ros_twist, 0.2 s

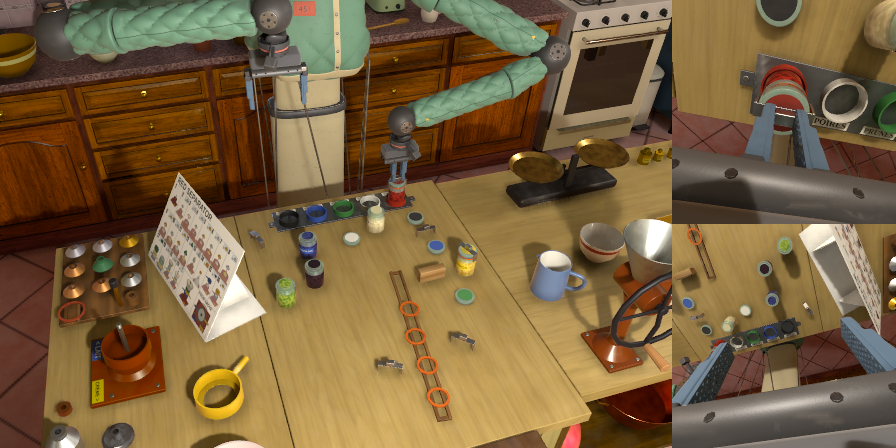R 613 -190 578, 0 0 -100, 0 -100 0, 110. L 347 209 106, 0 0 -100, 6 -100 0, 19. Base. Camera 1899 -335 1297, -74 16 -65, 22 98 0

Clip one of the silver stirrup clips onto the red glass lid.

right_twist: {linear: {x: -0.002, y: 0.001, z: 0.001}, angular: {x: 0.00, y: 0.00, z: 0.00}}
right_gripper: {position: 0.110}
left_twist: {linear: {x: -0.002, y: 0.000, z: -0.001}, angular: {x: 0.00, y: 0.00, z: 0.00}}
left_gripper: {position: 0.035}
cmd_vel: {linear: {x: 0.000, y: 0.000}, angular: {z: 0.00}}
